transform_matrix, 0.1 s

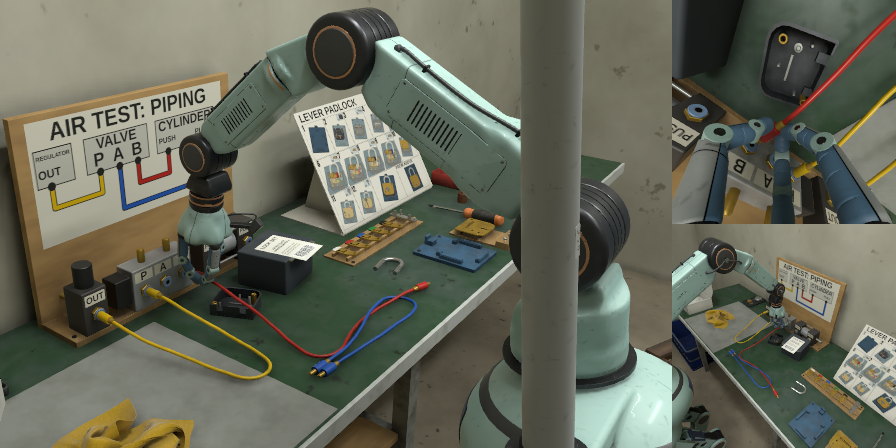R 618 15 65, 14 0 -99, -22 98 -3, 5, tips 0 -22 145, 2 2 146, -7 1 147. Base. Camera -247 815 676, 53 -75 -40, -81 -58 2
matrix: -0.966 -0.216 0.139 0.618 -0.218 0.976 -0.004 0.015 -0.135 -0.034 -0.990 0.065; gripper: 0.005; thumb: 0.000 -0.022 0.145; index: 0.002 0.002 0.146; middle: -0.007 0.001 0.147
base: 0.000 0.000 0.000

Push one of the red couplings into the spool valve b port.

matrix: -0.966 -0.216 0.144 0.621 -0.218 0.976 0.002 0.014 -0.141 -0.030 -0.990 0.058; gripper: 0.026; thumb: 0.000 -0.001 0.135; index: -0.026 -0.015 0.121; middle: 0.025 -0.014 0.120
